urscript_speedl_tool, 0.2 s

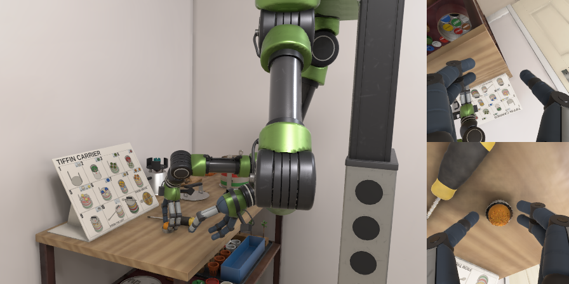R -150 490 1265, -6 100 -4, 46 0 -89, 56, tips 0 -37 145, 12 35 147, -12 36 147. L -18 390 955, -65 72 23, -66 -40 -64, 66, tips 0 42 146, 12 -41 147, -12 -40 147. Base. Camera 1342, 0 15 99, 100 -2 0

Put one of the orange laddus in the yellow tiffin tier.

speedl(in_tool([0.000, 0.000, 0.000, 0.00, 0.00, 0.00]), a=5) # right
rq_move(142) # right
set_thumb([0.000, 0.000, 0.000]) # right
set_index([0.000, 0.000, 0.000]) # right
set_middle([0.000, 0.000, 0.000]) # right
speedl(in_tool([0.000, 0.000, 0.000, 0.00, 0.00, 0.00]), a=5) # left
rq_move(121) # left
set_thumb([0.000, 0.000, 0.000]) # left
set_index([0.000, 0.000, 0.000]) # left
set_middle([0.000, 0.000, 0.000]) # left
set_base([0.000, 0.000, 0.00])
